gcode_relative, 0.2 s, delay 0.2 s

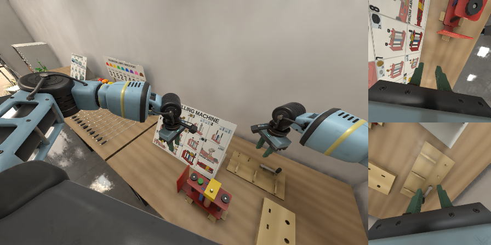R 566 -205 156, 0 1 -100, 87 49 0, 36. L 452 177 179, 0 0 -100, -95 30 0, 30. Base. Camera 135 27 617, 72 24 -65, 31 -95 0

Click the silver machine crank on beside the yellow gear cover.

T1 G91 G1 X5.4 Y-17.9 Z-31.2 A0.2 B-0.3 C-14.9 S36.4
